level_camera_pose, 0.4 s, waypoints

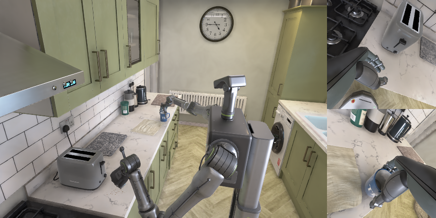R 17 856 1977, -1 100 0, -46 0 89, 111, tips 17 -9 148, 25 120 149, 5 120 149, -15 120 145, -33 120 124. L -209 772 933, 17 61 77, 82 -53 24, 25, tips 18 -35 148, 25 -77 149, 5 -77 149, -15 -77 144, -33 -80 130. Camera 1828, 1 37 93, 100 -2 0
R504714744499600500454500589111t500500500i500500500m500500500r500500500l500500500 L448693483517561577582447524025t500500500i500500500m500500500r500500500l500500500

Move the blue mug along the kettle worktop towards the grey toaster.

R504715744499600500454500589105t500504500i500497500m500497500r500496500l500498501
